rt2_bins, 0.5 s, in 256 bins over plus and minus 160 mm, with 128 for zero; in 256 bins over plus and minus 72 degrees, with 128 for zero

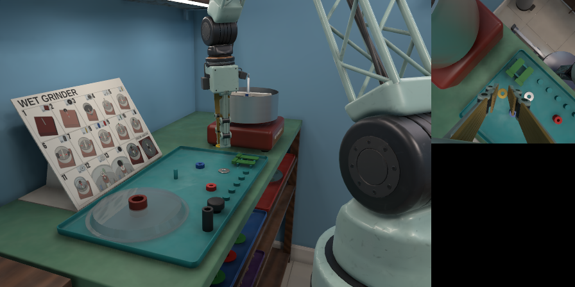R 489 -462 77, -3 -3 -100, -58 81 0, 29. Base. Camera 118 536 408, 35 -88 -31, -93 -37 0

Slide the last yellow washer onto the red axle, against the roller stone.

0 128 113 209 129 127 152 216 128 128 128
